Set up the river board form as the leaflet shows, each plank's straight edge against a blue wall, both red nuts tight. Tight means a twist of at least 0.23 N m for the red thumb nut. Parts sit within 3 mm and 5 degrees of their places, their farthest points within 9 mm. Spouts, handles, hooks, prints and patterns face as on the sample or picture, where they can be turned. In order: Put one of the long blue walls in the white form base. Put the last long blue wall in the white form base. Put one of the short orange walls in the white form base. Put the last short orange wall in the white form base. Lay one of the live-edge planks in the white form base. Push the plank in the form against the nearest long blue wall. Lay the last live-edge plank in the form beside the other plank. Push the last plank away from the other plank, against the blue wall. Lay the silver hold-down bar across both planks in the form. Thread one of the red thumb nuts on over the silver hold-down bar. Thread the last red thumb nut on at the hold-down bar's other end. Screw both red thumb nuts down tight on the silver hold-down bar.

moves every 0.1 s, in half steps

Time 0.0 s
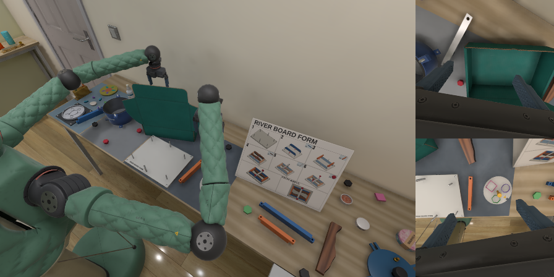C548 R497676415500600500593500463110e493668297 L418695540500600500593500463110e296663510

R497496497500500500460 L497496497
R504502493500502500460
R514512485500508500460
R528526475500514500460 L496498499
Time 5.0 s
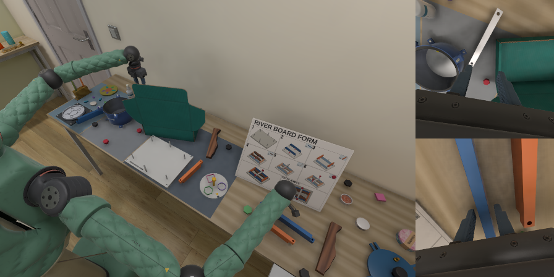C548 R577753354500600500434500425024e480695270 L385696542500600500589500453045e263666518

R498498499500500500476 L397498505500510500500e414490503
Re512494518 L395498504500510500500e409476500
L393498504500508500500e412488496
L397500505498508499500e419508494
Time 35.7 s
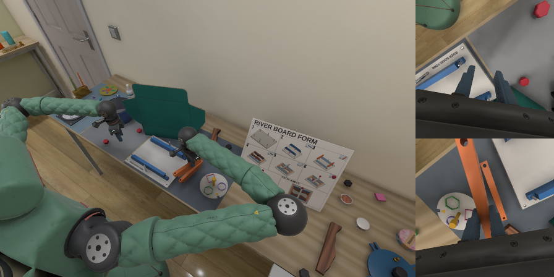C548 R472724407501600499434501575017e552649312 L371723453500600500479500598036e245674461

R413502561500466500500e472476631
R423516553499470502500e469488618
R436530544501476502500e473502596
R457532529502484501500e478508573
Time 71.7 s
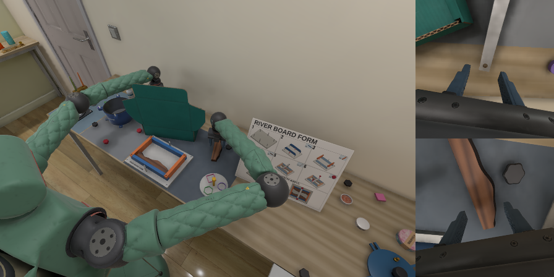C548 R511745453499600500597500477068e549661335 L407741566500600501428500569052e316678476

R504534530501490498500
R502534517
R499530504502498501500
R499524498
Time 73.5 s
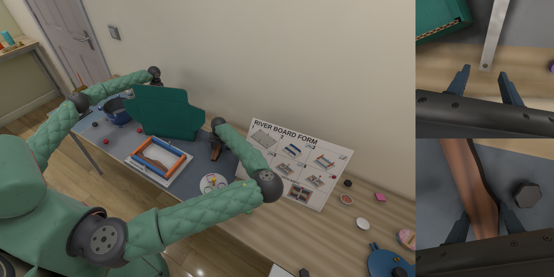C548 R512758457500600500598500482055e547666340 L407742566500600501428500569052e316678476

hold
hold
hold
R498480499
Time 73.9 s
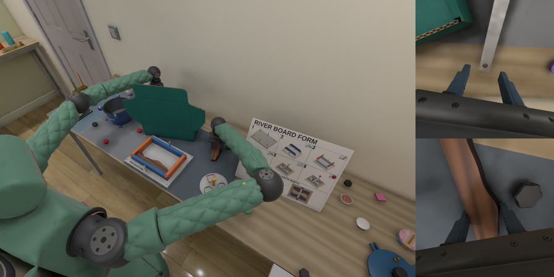C548 R512758458501600500598499482055e547665340 L407742566500600501428500569052e316678476

R497460497
R495438488500502500500
R490422476500506500500
R477416454500516500500
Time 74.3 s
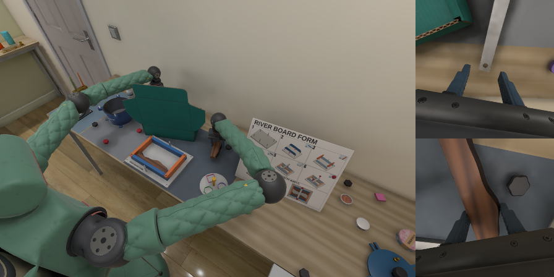C548 R511746455500600501598500480055e548661336 L407742566500600501428500569052e316678476

R466424435500522500500
R462430421500528500500e508476455
R455442415498532501500
R449456415498536501500
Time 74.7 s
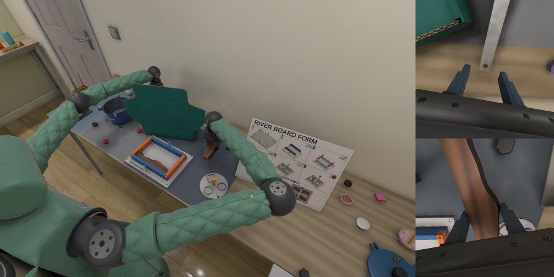C548 R503731439500600501592500461055e551656322 L407741566500600501428500569052e316678476

R448472419500536500500
R444486424500538500500e507500469
R443494430499538502500e503502480
R442498438498538501500e503504490
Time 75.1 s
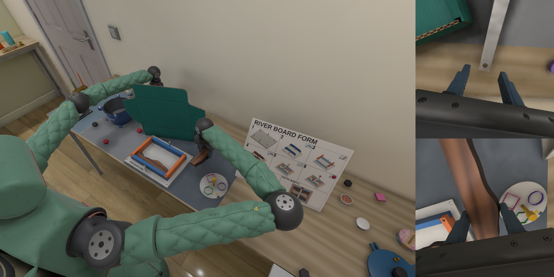C548 R492728423500600501577500436055e553656312 L407741566500600501428500569052e316678476

R442498447498538499500e499500502
R440498456500538500500e500498508
R439496464500538500500e497496520
R437496472499538502500e496496528
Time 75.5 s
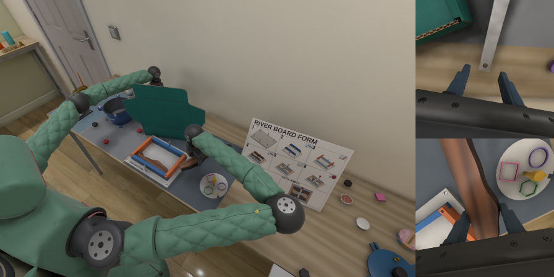C548 R479728413501600500555500417055e553655311 L407741566500600501428500569052e316678476

R437496480499536502500e494494538
R437496489500536500500
R437498497500538500500
R434498505500538500500
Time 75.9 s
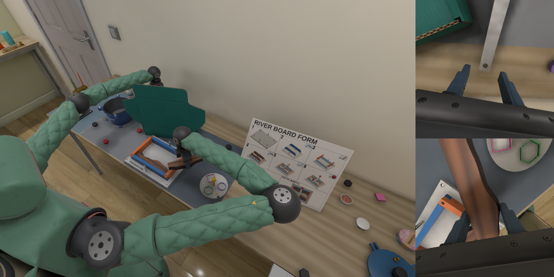C548 R466728410500600500529500404055e551653319 L407742566500600501428500569052e316678476

R434496513500538500500
R431496522500538500500e476482585
R432496529502538501500e472482588
R429496538502538501500e466482594
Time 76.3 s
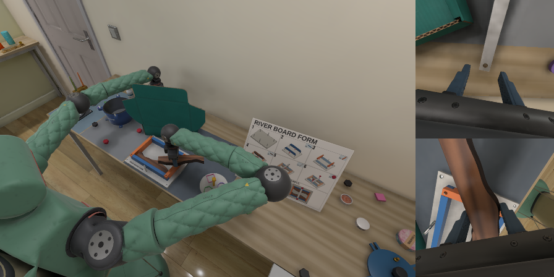C548 R452728415500600500501500400055e546649335 L407741566500600501428500569052e316678476

R431496545500536500500
R431496554500536500500
R429496561502538501500
R427498569502538501500e442490604
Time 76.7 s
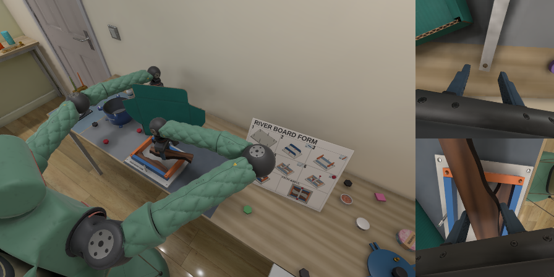C548 R439728425500600500476500403055e537646356 L407742566500600501428500569052e316678476

R430498574500536500500
R436502574500532500500
R447510562502526501500
R462516546502520501500
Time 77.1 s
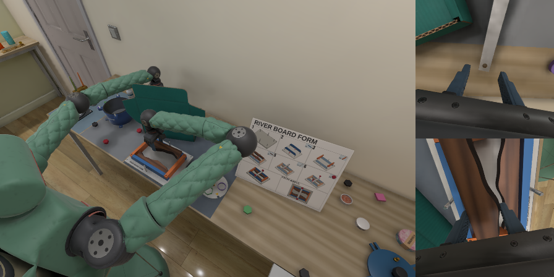C548 R423730443500600500450500414055e525644375 L407742567500600500428500569052e316678476

R478516527502512501500
R490510512
R498500501
R499496498501500498500
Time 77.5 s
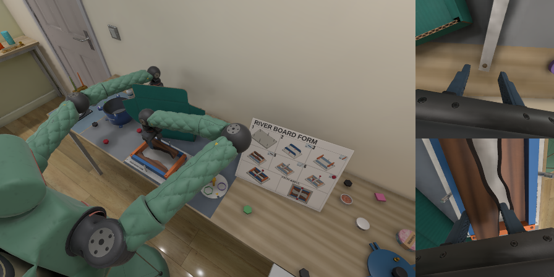C548 R420733447500600500445500416055e522646379 L407742566500600501428500569052e316677476

hold
hold
hold
hold
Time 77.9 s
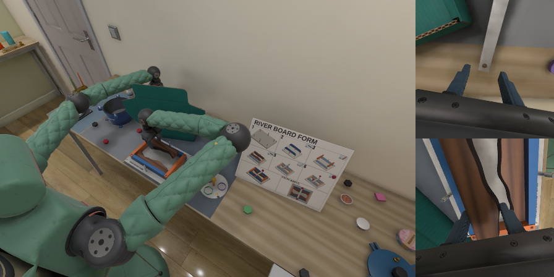C548 R420732447500600500445500417055e522645380 L407742567500600500428500569052e316678476

R503498497
hold
hold
hold
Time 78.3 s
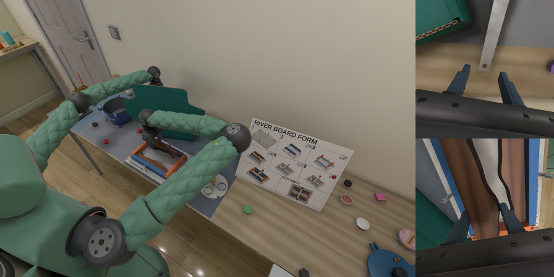C548 R420733447500600500445500417055e522646379 L407742566500600501428500569052e316677476

R501518498
R501540498e496526513
R499546498
R499542498
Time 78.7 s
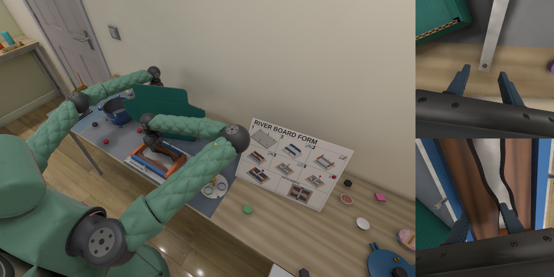C548 R420741447500600500445500416055e522649381 L407742567500600500428500569052e316678476

R501532498
R501522498
R499508498
hold
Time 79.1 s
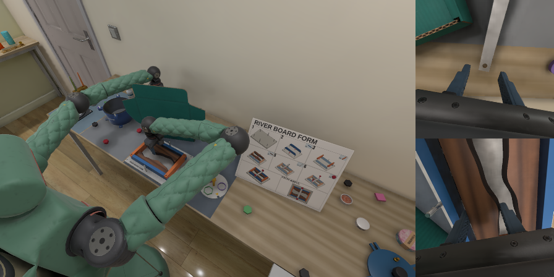C548 R420746447500600500445501417055e522652382 L407742566500600501428500569052e316677476

hold
hold
R501516498
R501532498
R501536498
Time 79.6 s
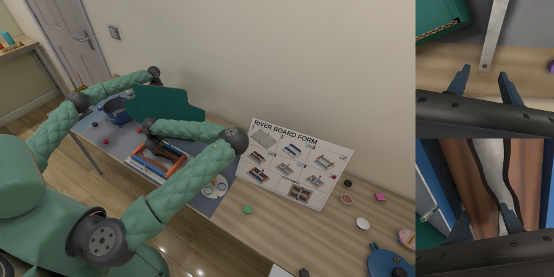C548 R421749447500600500445500417055e521654382 L407742567500600501428500569052e316678476

R499528498
R499514498
Re493508509
hold
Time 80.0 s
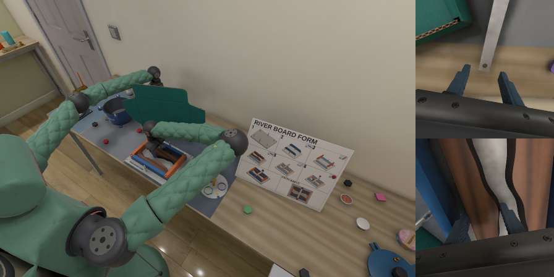C548 R420754447500600500445500417055e521657383 L407742567500600500428500569052e316677476

hold
R501500498500500500510
R501500498500500500506
hold
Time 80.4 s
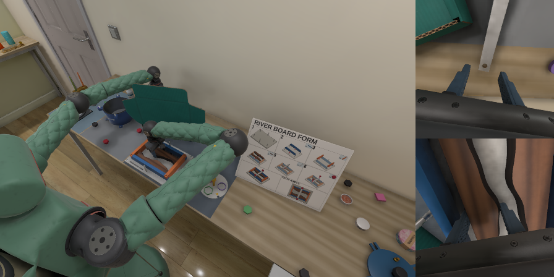C548 R420754447500600500445500417055e521657383 L407742567500600501428500569052e316677476

hold
hold
R499496498
hold
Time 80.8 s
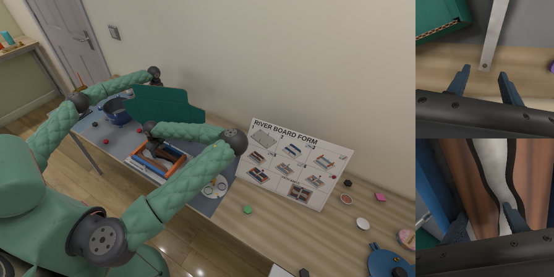C548 R421754447500600500445500417061e521657383 L407742567500600500428500569052e316677476

hold
R499494498
R499476498
R501456498
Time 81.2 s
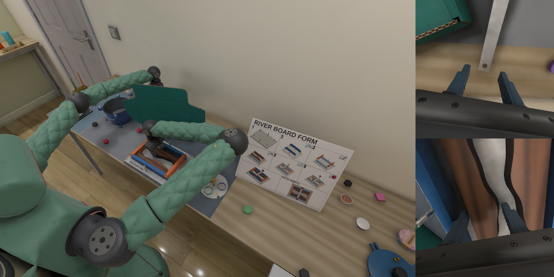C548 R420751447500600500445500417061e521656383 L407742567500600500428500569052e316677476

R501448498
R500452500500500500540e499482498
R506464510e498486499
R512482518
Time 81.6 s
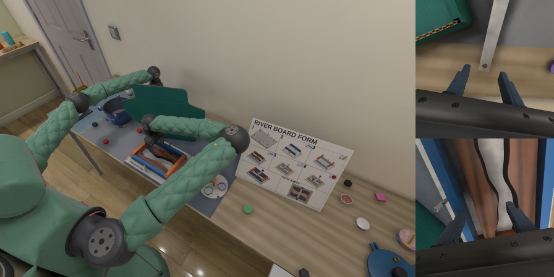C548 R421742448500600500445500416086e522650381 L407741566500600501428500569052e316677476

R514494518
R511500513500500500508
R507500506
R502502501
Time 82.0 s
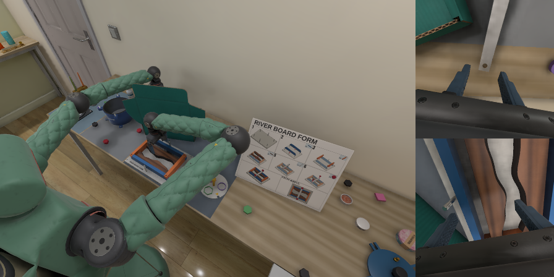C548 R424742451500600500445500417105e522650381 L407742567500600500428500569052e316678476

R499520498
R499540498
R500544500
R501534502
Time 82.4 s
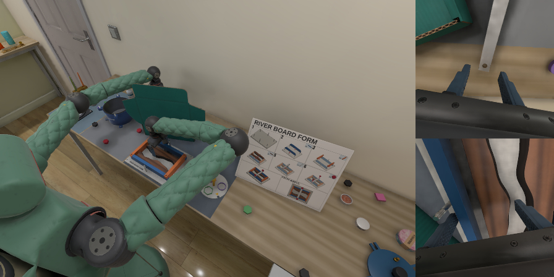C548 R424749451500600500445500416105e522655382 L407742567500600501428500569052e316678476

R506522508
R510508515
R512502518e496508507
R512500518e493506509
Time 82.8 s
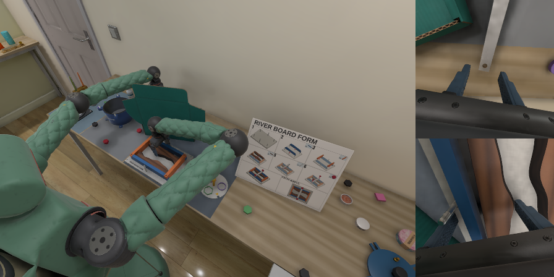C548 R426753455500600500445500416105e521657383 L407742566500600501428500569052e316677476

R509498513
R506496508
hold
hold
hold
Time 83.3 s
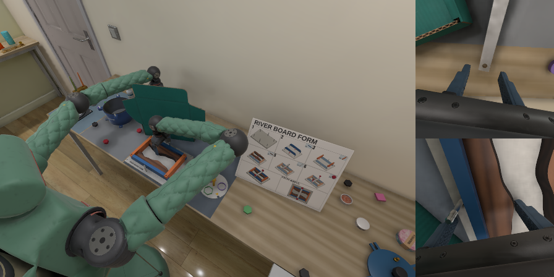C548 R427753456500600500445500416106e521657383 L407741566500600501428500569052e316678476

hold
R497490495 L491506489500500500494
R494480490 L481516480
R493464490 L478532481
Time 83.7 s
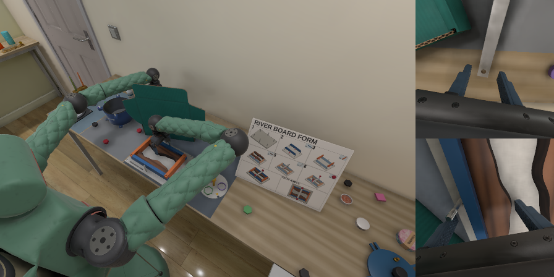C548 R426751456500600500445500417105e521656383 L404745564500600501427500569046e312678476

R494456492 L487542488
R497468495 L496536493
L499522496
L499514498
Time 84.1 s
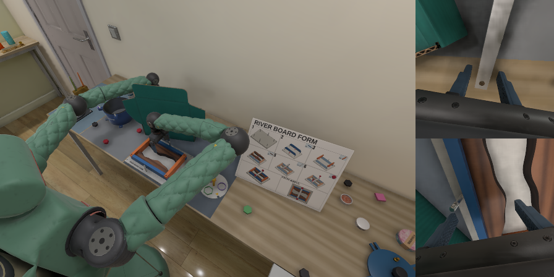C548 R426745455500600500445500416105e522653382 L403752563500600500428500569046e310682476

L499508498
hold
hold
L499494498500500500460
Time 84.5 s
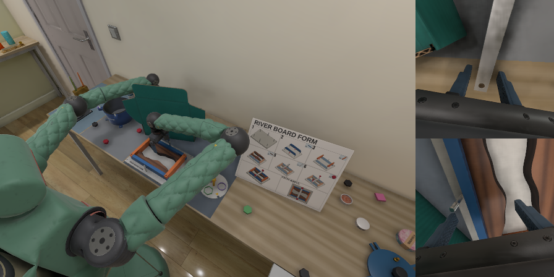C548 R426746455500600500445500416105e522653382 L403753563500600500428500569046e310683476

L501496498500500500460
L501498498500500500460
hold
hold
hold
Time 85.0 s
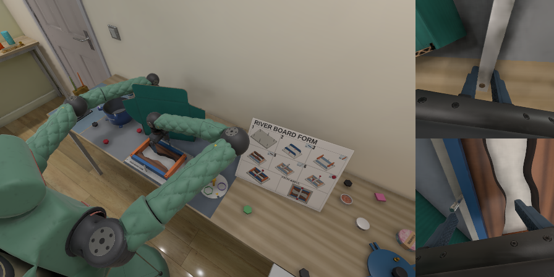C548 R426746455500600500445500416105e522653382 L403753563500600500428500569023e311683476

R501482498 L499480496
R505466495500498500500 L499460496
R515448490500494500500 L497434495
R528438483500490500500e518478472 L496414491
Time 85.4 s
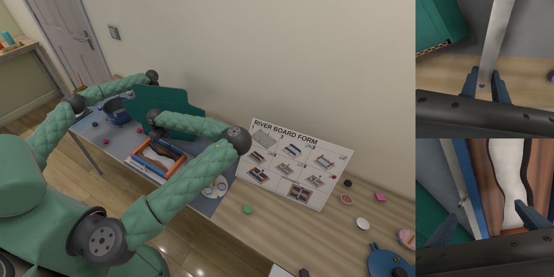C548 R428738454500600500448500415105e523650379 L403744563500600500428500569023e309680476

R547434474500482500500e529480456 L495394488500502500500
R566440464500476500500e542488437 L495388482500504500500
R580462458500470500500e546502430 L490390475499506502500
R591476455500468500500e549508422 L484394467499510502500
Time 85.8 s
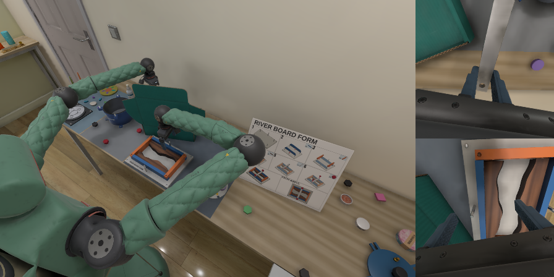C548 R444727446500600501466501406105e532645364 L401720559500600501430499572023e304669476

R593486455498466499500 L475404449498516499500
R589490456498466499500 L466416435498520499500
R589492454500466500500 L460418429498522501500
R589492454500466500500e535520420 L461420425498522501500
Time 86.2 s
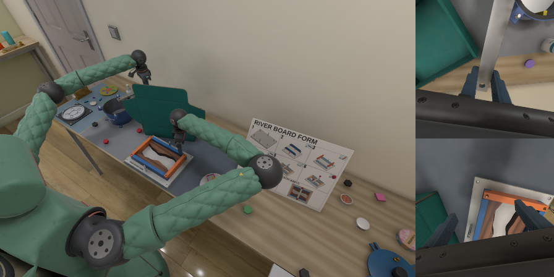C548 R461726438500600500487500401105e543649344 L395705547500600501440499580023e290660474

R592494453500466500500e528516423 L463420423500524500500
R589492454501466498500e525518424 L463422425498524499500
R591492455501466498500e524524422 L463420425498524501500
R589492456498466499500e518520428 L465422426498524501500
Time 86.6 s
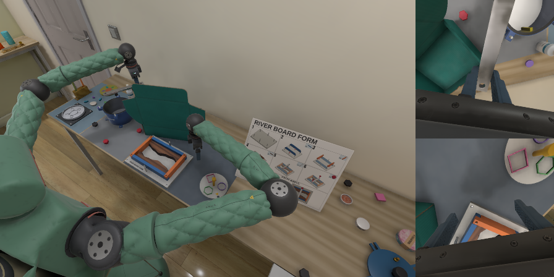C548 R485725427500600501517501401105e550652322 L386685529500600501457499591023e276653471

R588494458498468499500 L466422426498526501500
R586494458501468498500 L465422426498526501500
R580494460501470498500 L466420422499526502500e471462484
R563492466498474499500 L468424422500528500500e470446479
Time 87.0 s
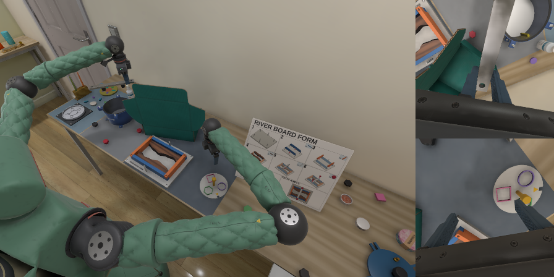C548 R503724418500600501539501408105e554657304 L380669513500600501476499597023e266647467

R549492474498480499500 L465434416498532499500e467454478
R532496482501486498500 L463452409498534501500e466478482
R515498492 L464478407498536501500e468500487
R502496499 L467494408498538501500e468508489
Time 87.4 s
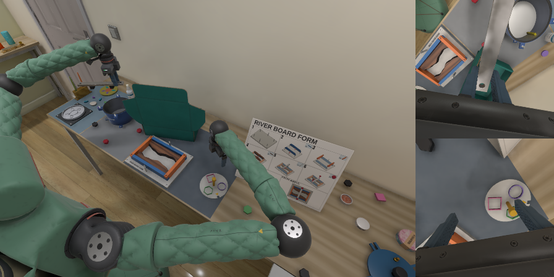C548 R509723415500600501547500412105e554659297 L374661495500600501498499600023e256640461

L469510408498540501500e468512489
L475520412499538502500
L479532411500538500500
L482540414498540499500
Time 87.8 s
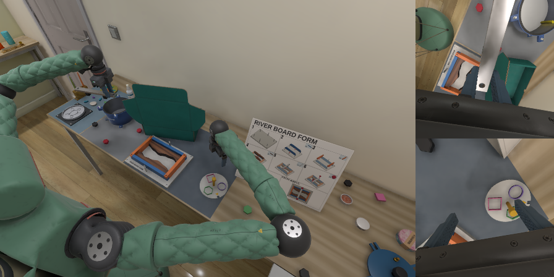C548 R510723415500600500547500412105e554659297 L368666474501600501531498595023e247643458

L485544419498540501500
L488544424499538502500
L493542428500538500500e493522502
L496542431498538499500e499520504
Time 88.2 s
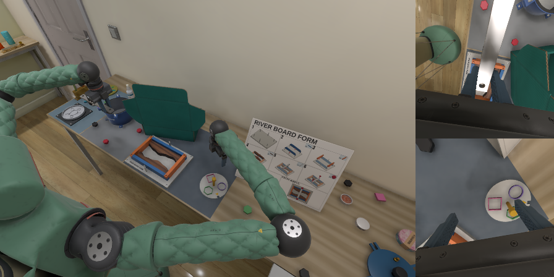C548 R510723415500600500547500412105e554659297 L366676458501600501557499582023e243648457

L499542435499538502500e506520508
L503542438499538502500e516518511
L508542440499538502500
L512542443500538500500
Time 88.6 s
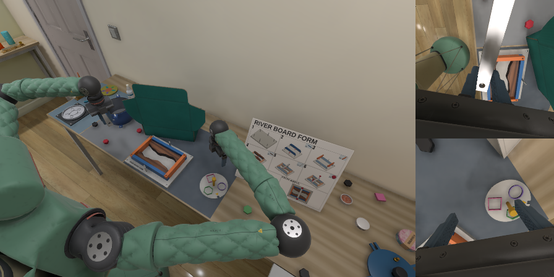C548 R510723415500600500547500412105e554659297 L368686445500600501579500562023e244652459

L515542446500540500500
L516542450500538500500
L521542454500538500500
L524540457500538500500e542518522
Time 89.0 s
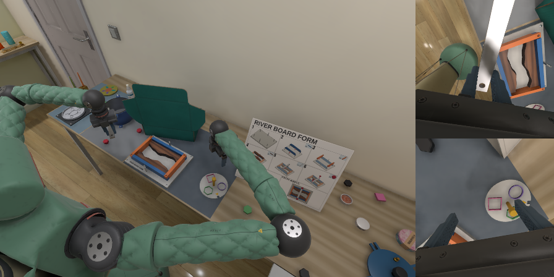C548 R509723415500600500547500412105e554659297 L373696434500600500593500536023e251657462

L528540460500538500500
L534540462500538500500
L536540468502536501500
L539540471502536501500
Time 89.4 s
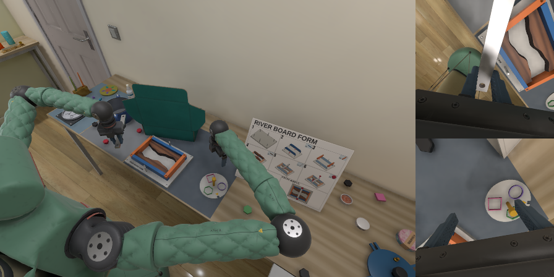C548 R510723415500600500547500412105e554659297 L381706427500600501600500507023e262661467

L543542472500538500500
L546540477501538498500e563524520
L549542480501538498500
L553540481500538500500
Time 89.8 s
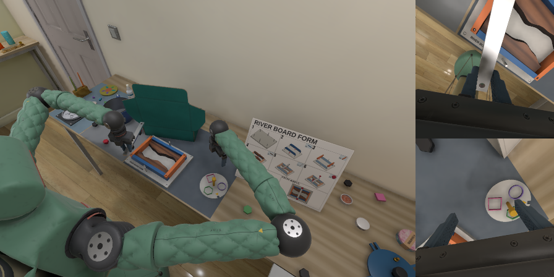C548 R510723415500600500547500412105e554659297 L392716422500600500598500478023e276666472

L558540485500538500500
L561540490502536499500
L556542493502532499500
L549542495501528498500
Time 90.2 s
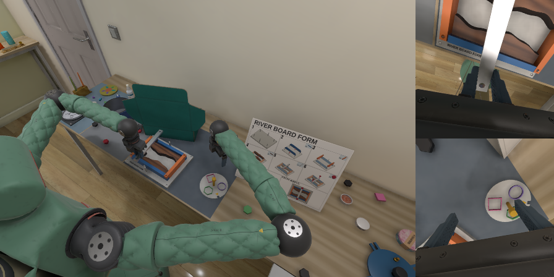C548 R510724415500600500547500412105e554659297 L406726420499600500588501453023e292672475

R496496499 L538538496501522498500
L523530498501514498500e529518502
L509516498
L500500500502502499500
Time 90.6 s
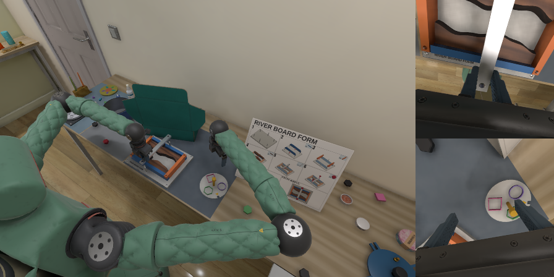C548 R510723415500600500547500412105e554659297 L411732420500600500583500445023e298676476

hold
hold
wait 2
R496496499
R494496500 L496496501
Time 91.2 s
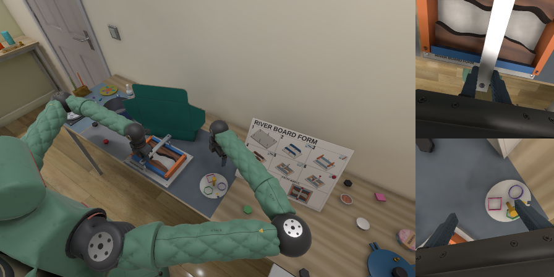C548 R510723415500600500547500412105e554659297 L411731420500600500583500445023e298676476

hold
hold
hold
L499514498
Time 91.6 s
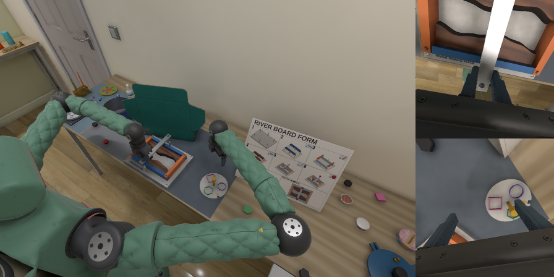C548 R509723416500600500547500412105e554659297 L410731420500600500583500445023e298676476

L499530498
L496532499
L496526499
L499520498
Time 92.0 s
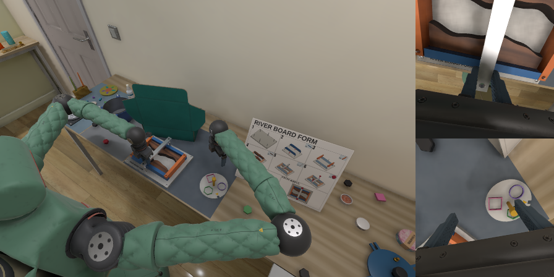C548 R509723416500600500547500412105e554659297 L410738420500600500583500445023e298680476

L499516498
hold
L496500499
hold
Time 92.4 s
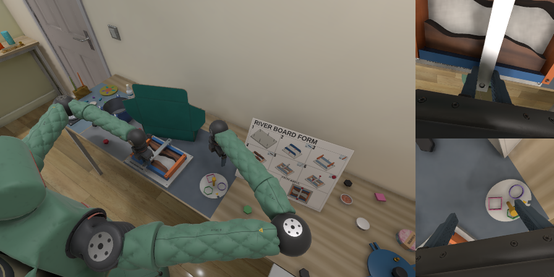C548 R509723415500600500547500412105e554659297 L410741420500600501583500445023e298682476

hold
L498510499
L498522499
L498516499
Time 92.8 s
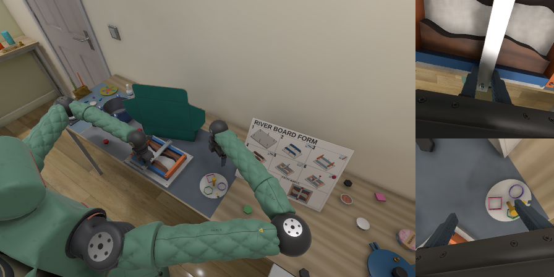C548 R509723416500600500547500412105e554659297 L410744420500600500583500445023e298684475

hold
hold
L498500499500500500519
hold
hold
